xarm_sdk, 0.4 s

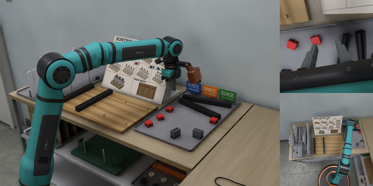R 705 -367 99, 0 1 -100, 100 -10 0, 42. Base. Camera -685 -935 827, 79 42 -44, 45 -89 -5
arm.set_servo_cartesian([705.2, -367.1, 99.5, 179.9, -0.6, 84.3])
arm.set_gripper_position(325)
base.move(0.0, 0.0, 0.0)

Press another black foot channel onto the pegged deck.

arm.set_servo_cartesian([748.4, -436.9, 81.8, 180.2, 0.0, 67.2])
base.move(0.1, 0.1, 0.0)
